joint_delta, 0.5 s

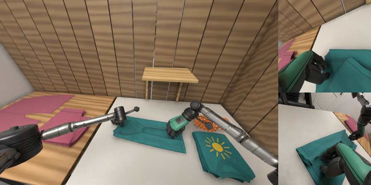R joints 57 33 -56 69 94 -86 -88, 498 -142 816, 0 0 -100, -39 92 0, 10, tips 14 34 124, 21 59 125, 4 60 125, -13 61 122, -28 63 109. L joints 61 44 -77 99 27 -85 95, 534 212 815, 0 0 -100, -79 -61 0, 11, tips 15 -33 125, 21 -59 125, 4 -60 125, -12 -61 122, -28 -63 110. Torso joints 269. Base. Camera 134 14 1344, 83 13 -54, 15 -99 -1

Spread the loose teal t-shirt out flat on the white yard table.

R407602526695479613678503t502499501i500503500m499502501r500500500l500500500 L519479496431514615367503t500499500i500497501m500498500r500500500l500500500 B500500500
